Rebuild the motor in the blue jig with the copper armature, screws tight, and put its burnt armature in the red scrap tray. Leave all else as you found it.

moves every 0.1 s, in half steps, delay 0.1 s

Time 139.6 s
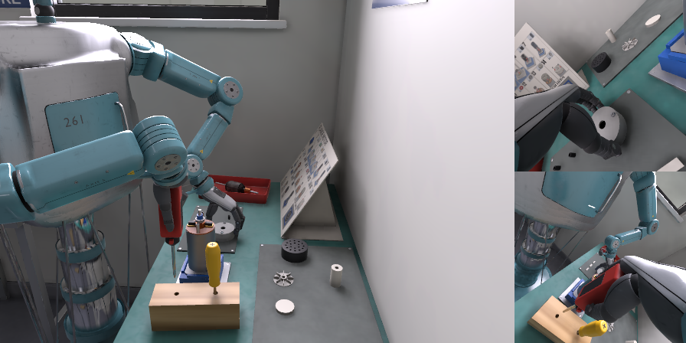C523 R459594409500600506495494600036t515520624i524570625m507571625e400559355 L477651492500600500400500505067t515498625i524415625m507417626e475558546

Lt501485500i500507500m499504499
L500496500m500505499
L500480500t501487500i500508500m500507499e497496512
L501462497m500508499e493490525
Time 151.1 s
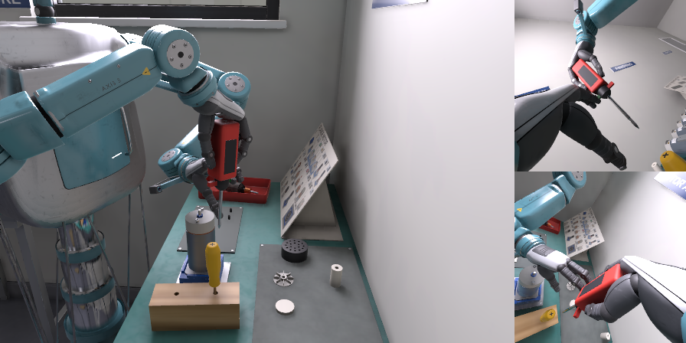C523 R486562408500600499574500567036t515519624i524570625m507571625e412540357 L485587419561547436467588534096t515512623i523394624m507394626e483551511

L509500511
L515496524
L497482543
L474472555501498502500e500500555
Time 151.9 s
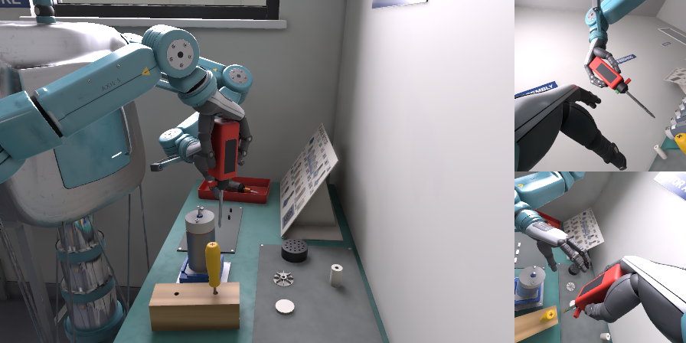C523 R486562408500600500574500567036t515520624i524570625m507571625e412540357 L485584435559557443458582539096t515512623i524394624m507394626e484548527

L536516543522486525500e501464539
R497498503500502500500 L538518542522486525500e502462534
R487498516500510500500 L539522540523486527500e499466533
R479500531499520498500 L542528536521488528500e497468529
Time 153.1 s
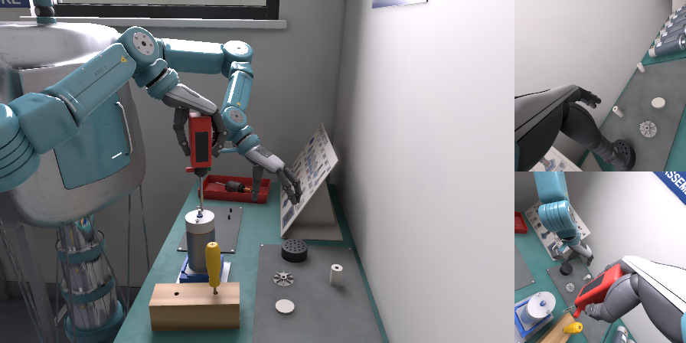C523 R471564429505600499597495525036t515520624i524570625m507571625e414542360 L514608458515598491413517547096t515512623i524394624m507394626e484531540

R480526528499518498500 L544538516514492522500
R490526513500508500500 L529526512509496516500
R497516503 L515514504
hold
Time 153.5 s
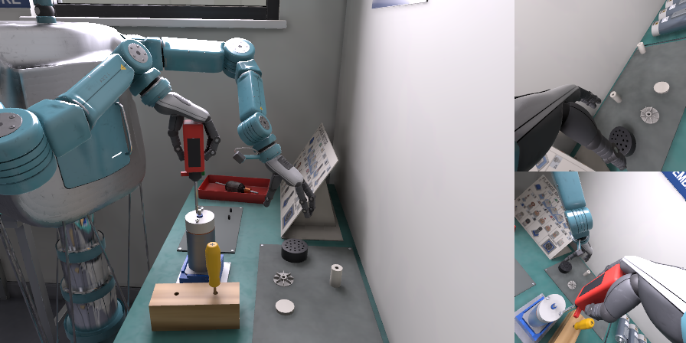C523 R468570434506600498599495512036t515520624i524570625m507571625e417545366 L522616462500600500410500544096t515512623i524394624m507394626e486529534

hold
hold
hold
R499500498
R497504499499500498500
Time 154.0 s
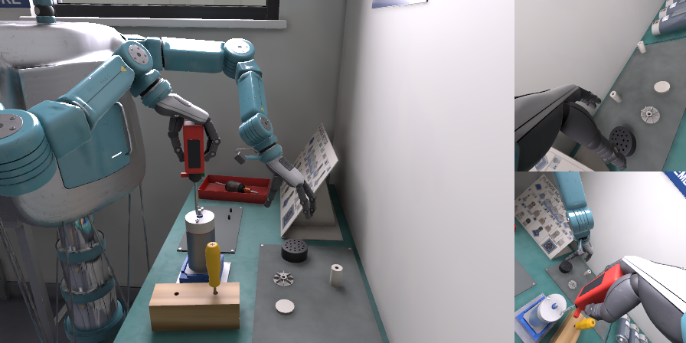C523 R468570434506600498599495513036t515520624i524570625m507571625e417546366 L522616462500600500410500544096t515512623i524394624m507394626e486529533

R497510499
R497516499
R499518498
R500520500
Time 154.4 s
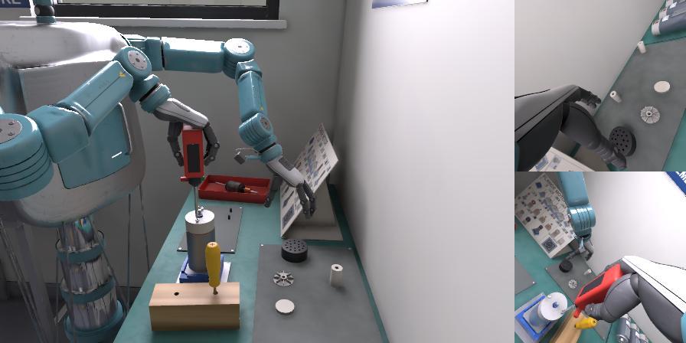C523 R467573434506600498599494513036t515520624i524570625m507571625e416547365 L522616462500600500410500544096t515512623i524394624m507394626e486529533

R500522500500502500500
hold
R499518498t504531491i498486497m499486495
R499516498
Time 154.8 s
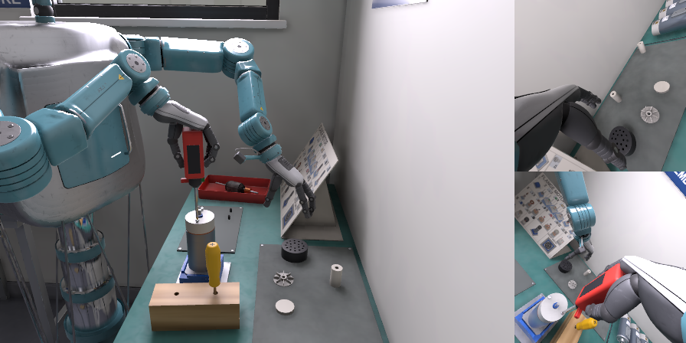C523 R467573434508600498599493512036t514519624i524570625m507571625e416548365 L522616462500600499410501544096t515512623i524394624m507394626e486529533

R499514498
hold
hold
hold
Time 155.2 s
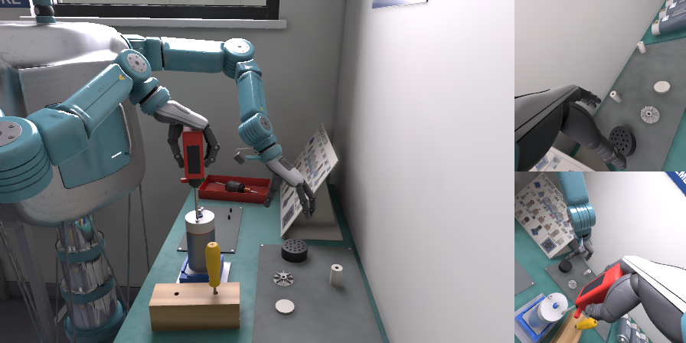C523 R467573434507600498599493512036t515519624i523570625m506570625e416548365 L522616462500600500410501544096t515512623i524394624m507394626e486529533

hold
hold
hold
hold
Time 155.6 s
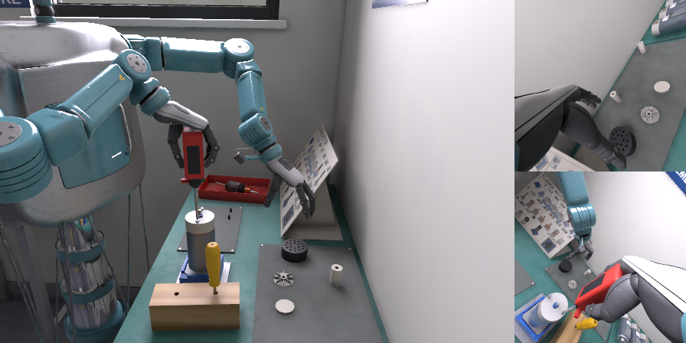C523 R467574434507600498599493512036t515519624i523570625m506570625e416548365 L522616462500600499410501544096t515512623i524394624m507394626e486529533

hold
R499514498
hold
Rt502531491i499487496
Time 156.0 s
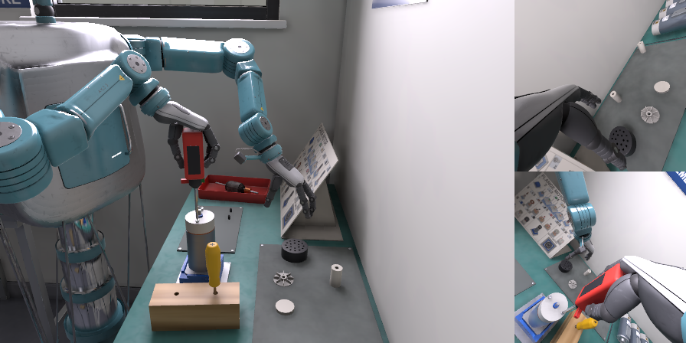C523 R467574434507600498599493512036t515519624i523570625m506570625e416548365 L522616462500600499410501544096t515512623i524394624m507394626e486529533

R499514498
hold
hold
R499514498
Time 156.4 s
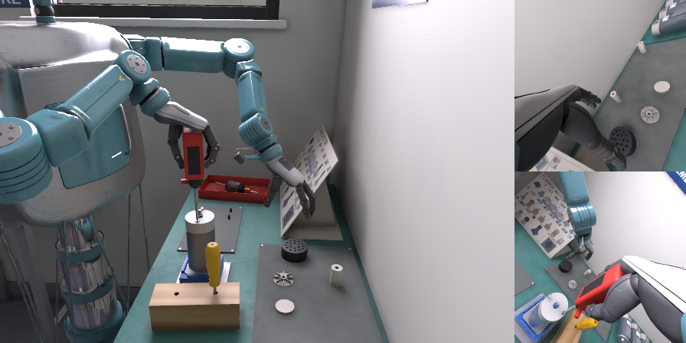C523 R467574434507600498599493512036t514519624i524570625m506571625e416548365 L522616462500600499410501544096t515512623i524394624m507394626e486529533

hold
hold
hold
R499514498
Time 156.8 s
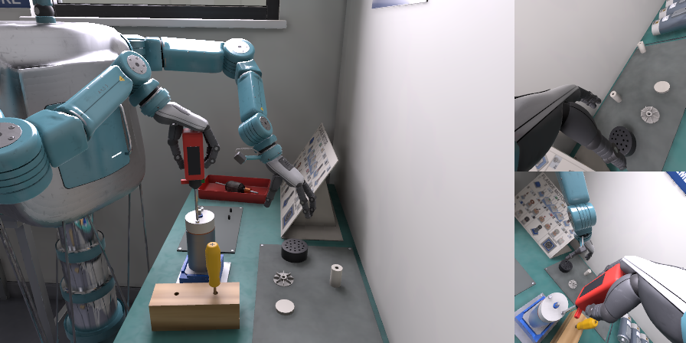C523 R467574434507600498599493512036t514519624i524570625m506571625e416548365 L522616462500600499410501544096t515512623i524394624m507394626e486529533

hold
hold
R499514498
hold
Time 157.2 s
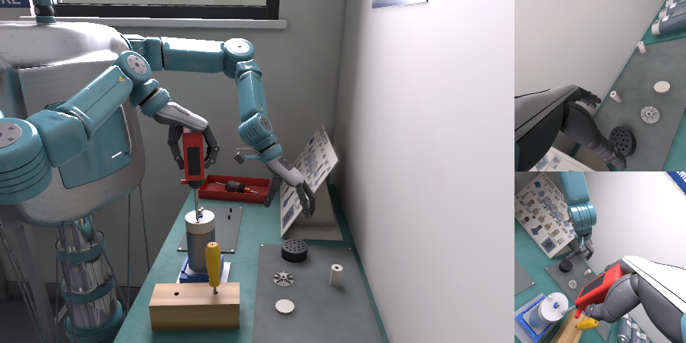C523 R467574434507600498599493512036t514519624i524570625m506571625e416549365 L522616462500600499410501544096t515512623i524394624m507394626e486529533

hold
R499514498
hold
hold
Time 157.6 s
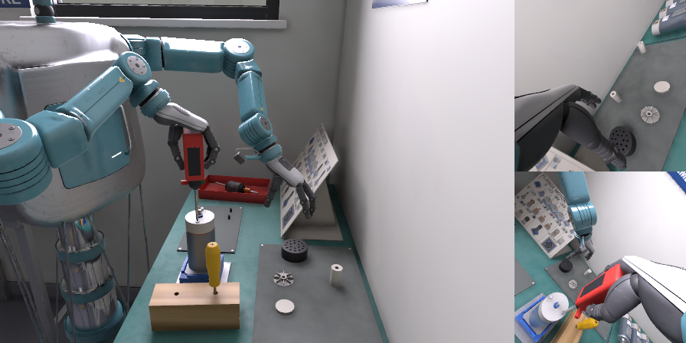C523 R467575434507600498599493512036t513520624i524570625m506571625e416549365 L522616462500600499410501544096t515512623i524394624m507394626e486529533

R499514498
hold
hold
Rt506531491
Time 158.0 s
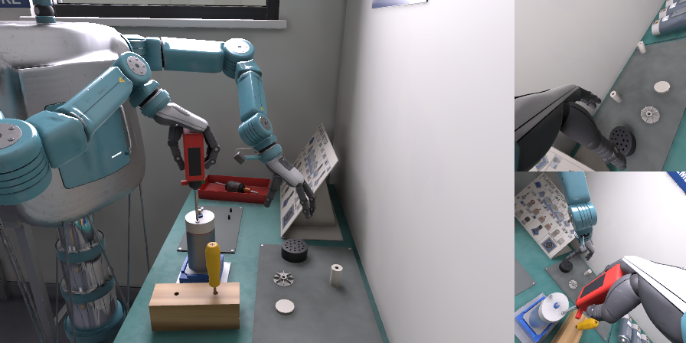C523 R467575434508600498599493512036t511520624i524570625m506572625e416549365 L522616462500600499410501544096t515512623i524394624m507394626e486529533

R500514496
Rt509530491m499483494
R498516496
hold
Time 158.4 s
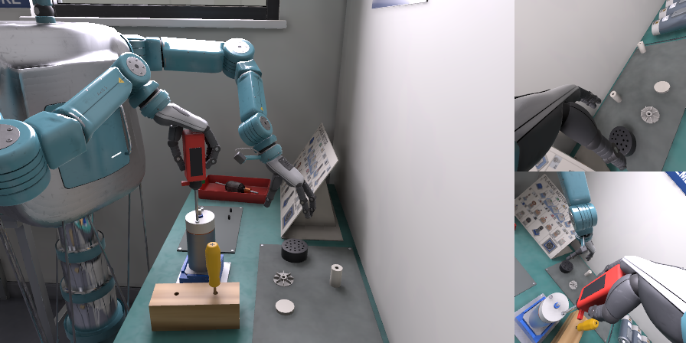C523 R467575434508600499599492513036t509520624i524569625m507573625e415549365 L522616462500600499410501544096t515512623i524394624m507394626e486529533

Rt514529492
Rt515530492
Rt516530491m498481493
hold
Rt517530491
hold
Rt518530491i497487497m497481493
hold
Rt519531491
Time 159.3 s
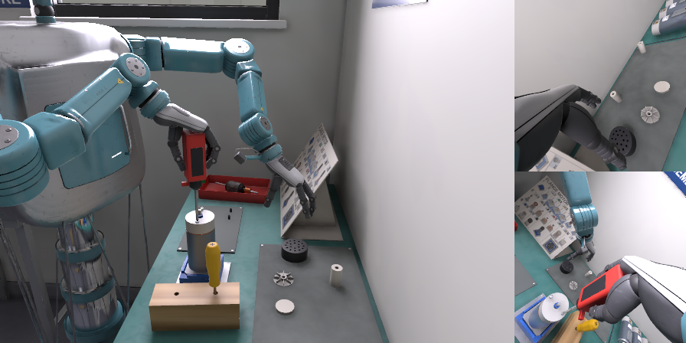C523 R467575434508600499599492515036t508521623i525569625m508573625e415549365 L522616462500600499410501544096t515512623i524394624m507394626e486529533

hold
Rt520531490
R500516496499504503500
R500514496499490503500
R500512496500472504500t521532490
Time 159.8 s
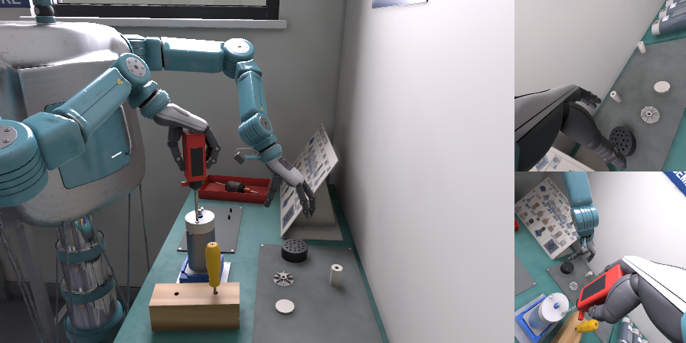C523 R467575434509600499598492518036t509520624i524569625m508573625e415549364 L522616462500600499410501544096t515512623i524394624m507394626e486529533

R498510496500456504500
R499506498501448502500
R498506501501456502500t513532490m499484495
R498504501501470502500t508532490m499487496
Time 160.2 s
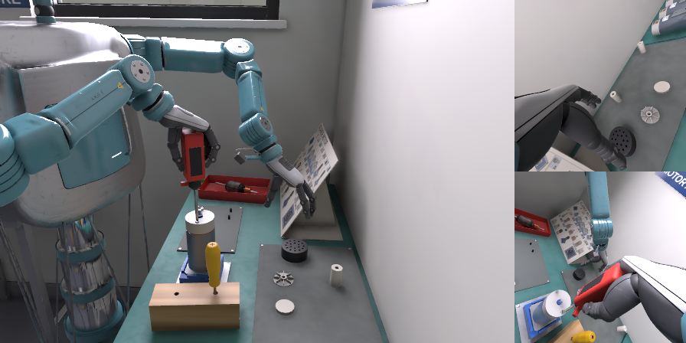C523 R467575434507600501587493549036t521519624i523570625m506569624e411548359 L522616462500600500410500544096t515512623i524394624m507394626e486529533

R499504503502484499500 L501500502
Rt502532490m499489496
R498504501t500532490m500490496
hold
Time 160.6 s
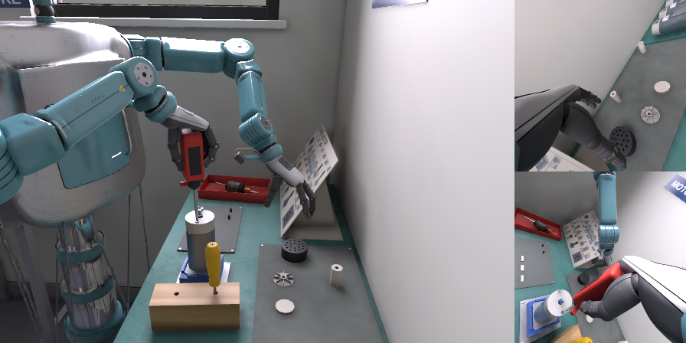C523 R467575434507600502581493558035t524519624i523570625m505567624e409547358 L522616462500600500410501544096t515512623i524394624m507394626e486529534

R500502500501502502500t499532490
R501488497499504503500t498532490
R502470499499506503500
R501452508500512500500t497531491i499485496
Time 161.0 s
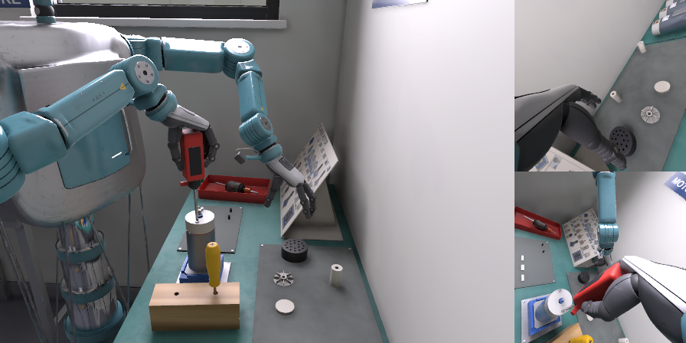C523 R467573434506600501582495557036t522519624i523571625m506568624e410547358 L522616462500600500410500544096t515512623i524394624m507394626e486529534

R501454517498518501500
R503472527498526501500t497532490
R503488533500532500500
R502496536500536500500t497532490
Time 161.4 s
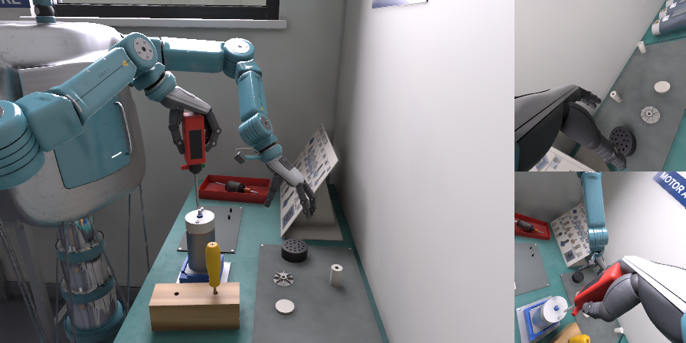C523 R468566438505600499590495543036t520519624i523571625m506569625e415542362 L522616462500600500410500544096t515512623i524394624m507394626e486529534

R502498536500536500500
R504502535500536500500e535488550
R503506533500534500500t499531491
R501516523498522501500
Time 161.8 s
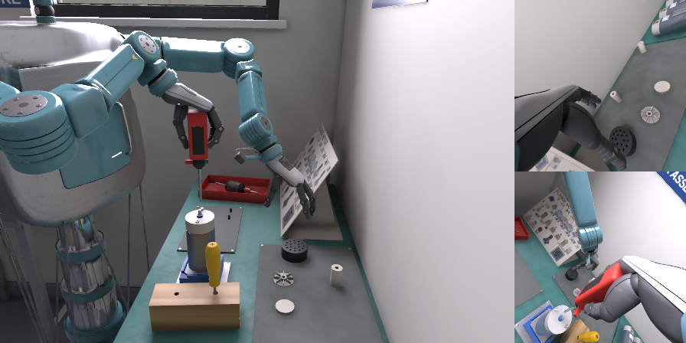C523 R469566445505600498598495517036t517519624i523571625m506570625e423540372 L522616462500600500410500544096t515512623i524394624m507394626e486529534

R500524511498510501500
R499516503500504500500t499531490i500486496
hold
hold
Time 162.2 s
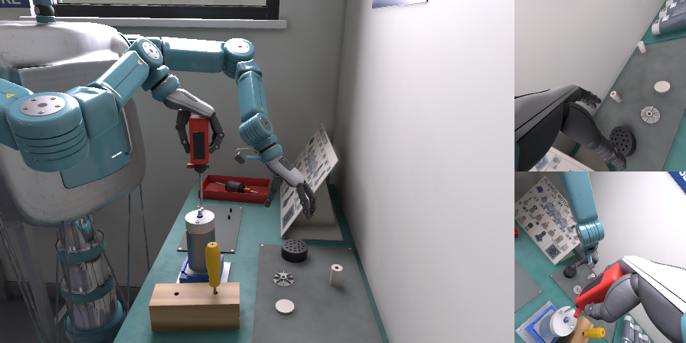C523 R469570447504600497599496509036t515519624i523570625m506570625e425541377 L522616462500600500410500544096t515512623i524394624m507394626e486529534

hold
hold
hold
R498502501504496498500
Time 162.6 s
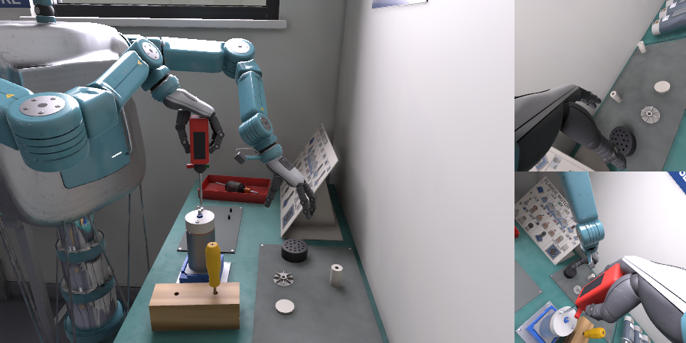C523 R469570448504600497599496509036t514519624i524570625m506571625e425541377 L522616462500600500410500544096t515512623i524394624m507394626e486529534

R499504503506494498500
R498502501
R500498500502498499500
R500498500
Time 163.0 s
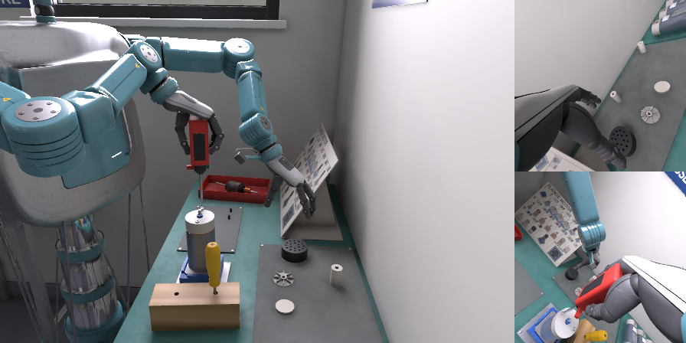C523 R468571448506600500599494512036t514519624i524570625m506571625e424543376 L522616462500600500410500544096t515512623i524394624m507394626e486529534

hold
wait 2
R499504503
R499510503
R498514501
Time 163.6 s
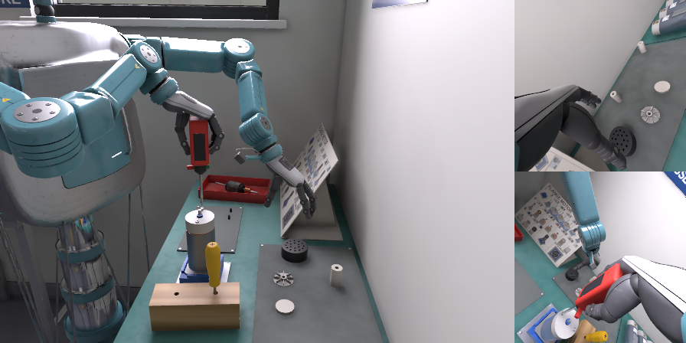C523 R468571448506600500599494513036t514519624i524570625m506571625e424543375 L522616462500600500410500544096t515512623i524394624m507394626e486529534

R500516500
R500518500
R500520500
hold
